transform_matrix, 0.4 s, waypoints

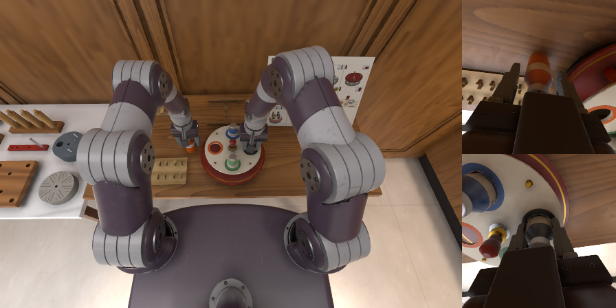R 426 -78 110, 1 1 -100, 0 -100 -1, 41. L 472 174 64, -1 0 -100, -1 -100 0, 62. Base. Head 0 62. Camera 7 0 836, 47 0 -88, 0 -100 0
right matrix: 1.000 0.001 0.008 0.426 0.001 -1.000 0.005 -0.078 0.008 -0.005 -1.000 0.110; gripper: 0.041
left matrix: 1.000 -0.008 -0.005 0.472 -0.008 -1.000 0.001 0.174 -0.005 -0.001 -1.000 0.064; gripper: 0.062
base: 0.000 0.000 0.000
head: -0.001 1.083

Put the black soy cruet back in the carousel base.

right matrix: 1.000 0.001 0.007 0.426 0.001 -1.000 0.004 -0.078 0.007 -0.004 -1.000 0.109; gripper: 0.062
left matrix: 1.000 -0.008 -0.006 0.472 -0.008 -1.000 0.001 0.174 -0.006 -0.001 -1.000 0.064; gripper: 0.036
